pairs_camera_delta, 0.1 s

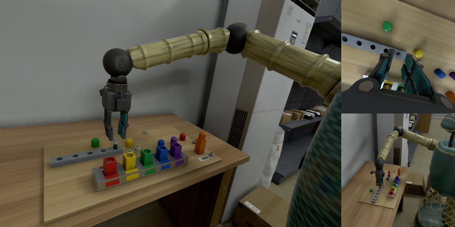R -190 64 594, -13 94 31, 82 -7 57, 30. Camera 355, 13 -94 -30

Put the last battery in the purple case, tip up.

position x=+0 y=+8 z=+3 rotation rx=+0.1 ry=+0.0 rz=+0.0 grip=-9
